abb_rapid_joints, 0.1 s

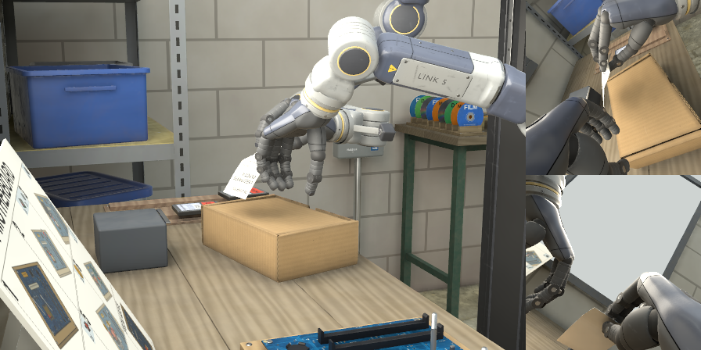R joints 30 43 -105 102 -54 -79 93, 535 -16 1014, 85 1 -53, 53 0 85, 0, tips 15 39 124, 21 50 125, 4 51 125, -12 47 121, -27 49 109. L joints 33 64 -62 70 84 -80 -51, 560 115 972, 0 -2 -100, -22 97 -2, 35, tips 15 -22 124, 21 -72 125, 4 -72 125, -12 -72 122, -28 -75 109. Torso joints 613. Base. Camera 1116 977 1186, -49 -85 -19, -87 50 -1
T_ROB_R: MoveAbsJ [29.8,43.4,-104.7,101.9,-53.9,-78.6,92.8], vmax, fine, tool0;
T_ROB_R: g_MoveTo 0.0;
T_ROB_R: Set_thumb [15.2,38.8,123.5];
T_ROB_R: Set_index [20.6,49.9,125.3];
T_ROB_R: Set_middle [4.1,50.6,125.3];
T_ROB_R: Set_ring [-12.1,47.3,121.4];
T_ROB_R: Set_little [-27.4,48.9,109.0];
T_ROB_L: MoveAbsJ [33.2,64.0,-61.8,69.8,84.3,-79.9,-50.7], vmax, fine, tool0;
T_ROB_L: g_MoveTo 34.7;
T_ROB_L: Set_thumb [15.0,-22.0,124.4];
T_ROB_L: Set_index [20.9,-71.7,125.2];
T_ROB_L: Set_middle [4.4,-71.8,125.1];
T_ROB_L: Set_ring [-12.3,-72.4,121.8];
T_ROB_L: Set_little [-27.5,-74.6,109.2];
Set_torso [613.3];
Set_base [0.0,0.0,0.0];

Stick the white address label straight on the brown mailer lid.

T_ROB_R: MoveAbsJ [30.5,41.9,-110.0,100.1,-60.6,-79.7,97.2], vmax, fine, tool0;
T_ROB_R: Set_thumb [15.4,46.9,120.9];
T_ROB_R: Set_index [20.1,44.5,122.6];
T_ROB_R: Set_middle [4.3,48.0,124.1];
T_ROB_R: Set_ring [-12.1,47.1,121.4];
T_ROB_R: Set_little [-27.5,49.6,108.9];
T_ROB_L: MoveAbsJ [33.2,64.0,-61.8,69.7,84.3,-79.9,-50.7], vmax, fine, tool0;
T_ROB_L: g_MoveTo 34.6;
T_ROB_L: Set_thumb [14.9,-21.7,124.4];
T_ROB_L: Set_index [20.9,-72.0,125.7];
T_ROB_L: Set_middle [4.4,-71.7,125.2];
T_ROB_L: Set_ring [-12.3,-72.4,121.9];
T_ROB_L: Set_little [-27.6,-75.4,109.4];
Set_base [-0.1,0.0,0.0];
